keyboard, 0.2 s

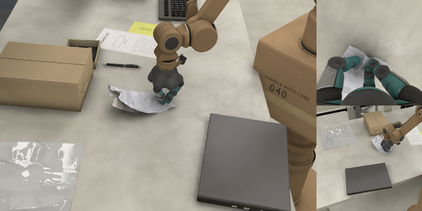R 57 891 1155, 1 100 -2, 44 -2 -90, 15, tips 0 -32 118, 9 5 120, -9 5 120. Camera 910, 3 62 78, 100 -4 0

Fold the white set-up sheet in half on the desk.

> thumb 0 -15 4
